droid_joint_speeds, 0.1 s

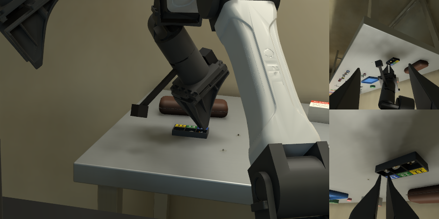R joints 27 47 64 55 127 67, 538 -130 27, 45 -44 -78, 70 72 -1, 10. L joints 24 -8 108 47 71 -23, 346 129 165, 34 -51 -79, 80 59 -4, 75. Camera -463 -260 332, 94 19 -27, 21 -98 5

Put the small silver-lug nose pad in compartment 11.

[-0.16, -0.03, -0.09, 0.09, 0.00, 0.01, 0.82, 0.00, 0.00, 0.00, 0.00, 0.00, 0.00, 0.00]
